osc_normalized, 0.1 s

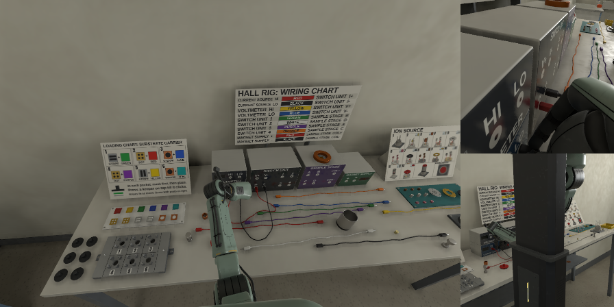R 126 667 56, -2 49 -87, 100 3 -1, 0, tips 21 44 148, 21 69 150, 8 54 76, -14 52 68. Base. Head 86 42. Camera 36 80 841, 5 74 -67, 100 -7 0

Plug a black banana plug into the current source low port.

[0.003, -0.011, 0.003, -0.005, -0.002, -0.005, 0.99, -0.015, -0.085, 0.035, -0.019, 0.094, 0.041, 0.000, 0.000, 0.000, 0.000, 0.000, 0.000, 0.000, 0.000, 0.000, 0.000, 0.000]
